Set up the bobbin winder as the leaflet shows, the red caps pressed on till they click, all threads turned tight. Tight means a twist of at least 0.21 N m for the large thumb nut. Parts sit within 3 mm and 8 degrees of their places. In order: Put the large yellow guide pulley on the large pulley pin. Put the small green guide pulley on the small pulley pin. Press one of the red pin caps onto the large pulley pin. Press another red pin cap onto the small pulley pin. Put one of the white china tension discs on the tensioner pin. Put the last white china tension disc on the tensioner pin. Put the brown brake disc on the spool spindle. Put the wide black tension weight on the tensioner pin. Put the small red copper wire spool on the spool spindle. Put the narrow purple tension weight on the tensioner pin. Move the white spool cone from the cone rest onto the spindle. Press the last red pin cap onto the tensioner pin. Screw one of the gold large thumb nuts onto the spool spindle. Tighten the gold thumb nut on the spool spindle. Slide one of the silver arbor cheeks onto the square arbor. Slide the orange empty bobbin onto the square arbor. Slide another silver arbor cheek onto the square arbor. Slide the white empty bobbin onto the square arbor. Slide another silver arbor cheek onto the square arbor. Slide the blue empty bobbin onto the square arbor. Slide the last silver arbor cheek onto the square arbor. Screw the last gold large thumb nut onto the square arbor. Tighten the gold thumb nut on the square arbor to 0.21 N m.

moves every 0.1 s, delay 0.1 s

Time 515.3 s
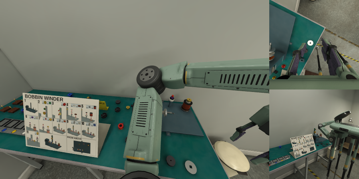C535 R583579280500600501529501404048e512548325

R458501536502504500500e442501501
R457501536502504501500e440497495
R457501536502505501500e439496489
R457501537503505501500e441498486
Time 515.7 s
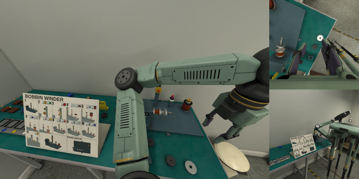C535 R567580294501600503523503403048e489550326

R458501536502505501500e446501484
R457501537502505501500e447501480
R457501537502505501500e448498475
R457501536502505501500e452497472
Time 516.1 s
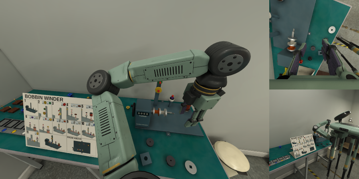C535 R547580311500600506515506401048e460550317

R457501536501505501500e457500473
R458501535500505500500e463502474
R458502536500505500500e467504475
R456502536499505501500e472501475
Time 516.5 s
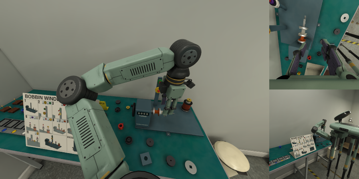C535 R531581324501600507508507401048e447550309

R456501535498505501500e476501477
R457501535498505500500e481503482
R458501535498505500500e485499482
R459502534498505500500e489499486
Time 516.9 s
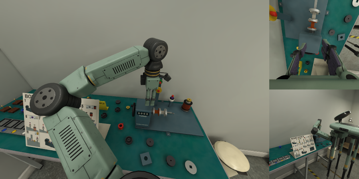C535 R511581341502600504500504400048e435551298

R462501531499505500500
R472501523
R481501515500502501500e498498496
R492500508e500493496
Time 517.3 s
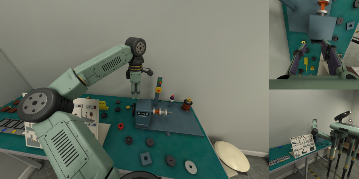C535 R498582351502600502495502400048e432553296

hold
hold
R500501500500500500500
R500500500
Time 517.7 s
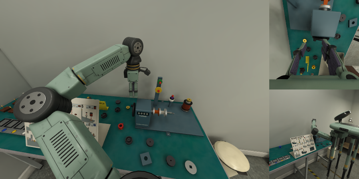C535 R496582354502600502494502400048e432551295

B500502500
B500505500
B500510500
B500514500
